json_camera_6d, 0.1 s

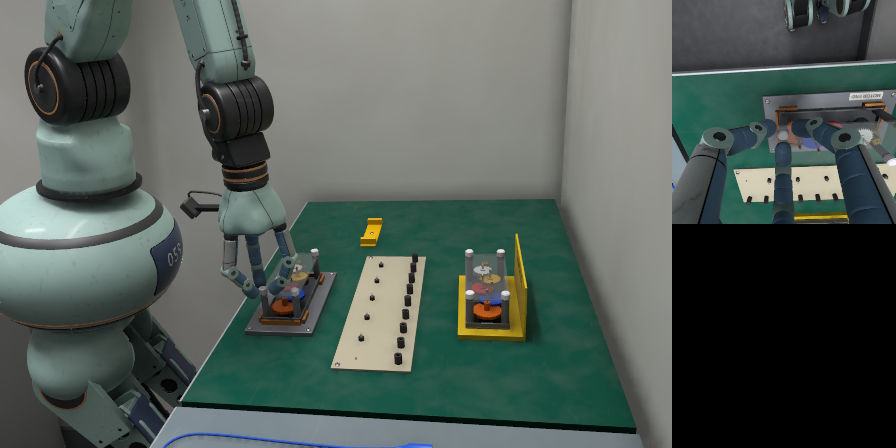R -105 85 886, 9 92 38, 69 -33 64, 19, tips 0 -18 147, 15 9 147, -16 8 147. Base. Camera 475, -8 -92 -38
{"arm": {"position": [-0.105, 0.085, 0.886], "rotation": [-0.716, -0.209, 0.667, 0.693, -0.329, 0.641], "gripper": 0.019, "thumb": [0.000, -0.018, 0.147], "index": [0.015, 0.009, 0.147], "middle": [-0.016, 0.008, 0.147]}, "base": [0.000, 0.000, 0.000]}

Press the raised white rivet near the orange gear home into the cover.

{"arm": {"position": [-0.105, 0.081, 0.885], "rotation": [-0.716, -0.208, 0.667, 0.693, -0.329, 0.641], "gripper": 0.019, "thumb": [0.000, -0.018, 0.147], "index": [0.016, 0.009, 0.147], "middle": [-0.016, 0.008, 0.147]}, "base": [0.000, 0.000, 0.000]}
